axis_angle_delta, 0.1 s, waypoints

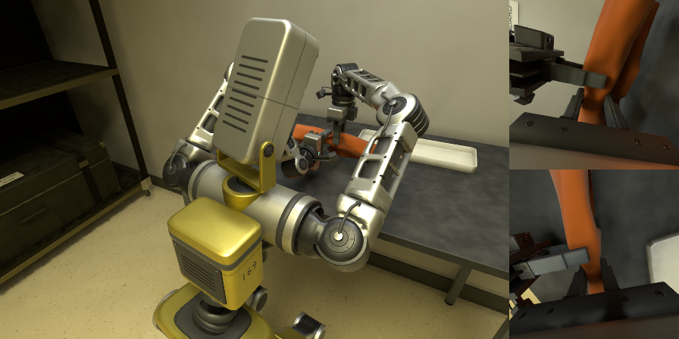R 496 -18 102, 0 0 -100, 100 0 0, 23. L 484 17 99, 100 0 0, 0 0 -100, 37. Base. Camera -356 -347 554, 66 53 -54, 60 -80 -5

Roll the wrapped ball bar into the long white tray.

right position: 0.0 0.0 0.0; rotation: 0.04 -0.01 1.00 1.1; gripper: 1.4
left position: 0.0 0.0 0.1; rotation: -0.02 1.00 0.08 1.1; gripper: 2.7
base: 0.0 0.0 0.0
